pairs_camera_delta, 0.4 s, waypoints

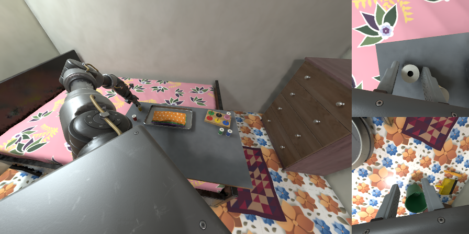R 516 394 314, 11 64 76, 88 -42 23, 40. L -319 -110 960, 20 35 91, 87 36 -33, 40. Base. Head 50 47. Camera 1396, 0 -68 -73

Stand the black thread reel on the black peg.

R: position x=+0 y=+0 z=+0 | L: position x=+0 y=-1 z=+1 grip=-17 | base forward=+0 left=+0 turn_left=+0.0
